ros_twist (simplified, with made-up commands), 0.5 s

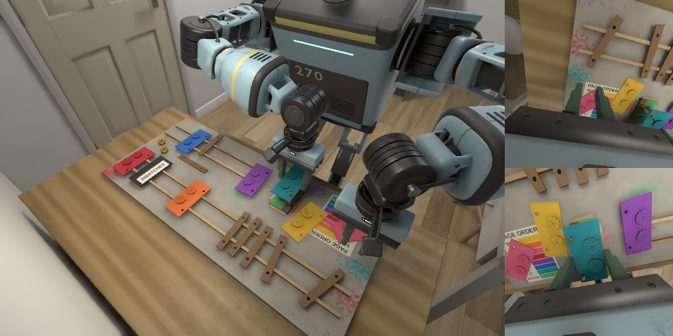R 431 93 76, 0 -1 -100, 0 -100 1, 54. L 526 284 101, 1 0 -100, -1 -100 0, 24. Base. Camera 833 277 561, -55 -43 -72, -60 80 -2

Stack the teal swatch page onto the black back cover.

right_twist: {linear: {x: -0.001, y: -0.002, z: -0.073}, angular: {x: 0.00, y: 0.00, z: 0.00}}
right_gripper: {position: 0.049}
left_twist: {linear: {x: 0.000, y: 0.000, z: 0.000}, angular: {x: 0.00, y: 0.00, z: 0.00}}
left_gripper: {position: 0.024}
cmd_vel: {linear: {x: 0.000, y: 0.000}, angular: {z: 0.000}}
